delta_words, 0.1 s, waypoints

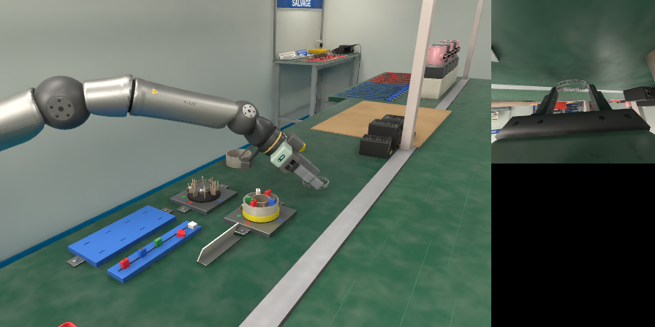R 160 353 782, 76 64 -6, 8 0 100, 60. Base. Camera 386, -1 37 93, 100 1 0

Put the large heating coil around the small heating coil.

R left 10 up 33 tipaway 0 close 2 B500500500
